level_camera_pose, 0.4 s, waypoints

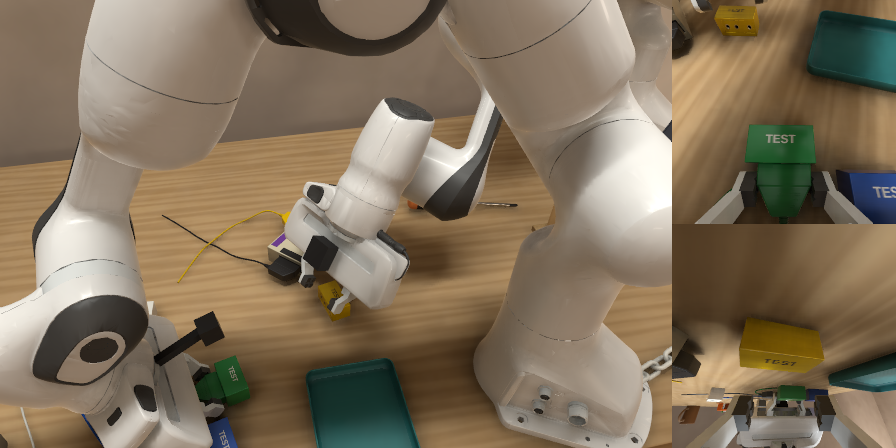R -22 576 518, -41 84 -36, 65 0 -76, 51. L -168 608 379, 61 73 30, 44 0 -90, 41. Camera 631, 0 66 76, 100 0 0
R495644380459584464565500424051 L458652345561573530544500410041

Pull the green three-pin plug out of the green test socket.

R495644379459584464565500424072 L449639344561573530544500410031
